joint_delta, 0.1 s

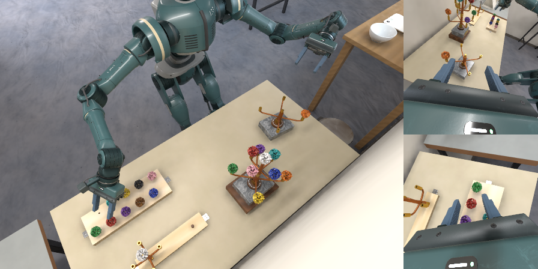R joints 24 77 -17 75 -138 72 60, 444 -730 132, 27 -60 -76, -91 -40 0, 50. L joints 53 33 -10 82 -83 99 -48, 538 208 271, 14 -86 -49, -99 -16 1, 70. Torso joints 377. Base. Camera 834 -591 945, -42 33 -85, 65 76 -3

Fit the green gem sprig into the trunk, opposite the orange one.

R614420467346419484446500 B500500500
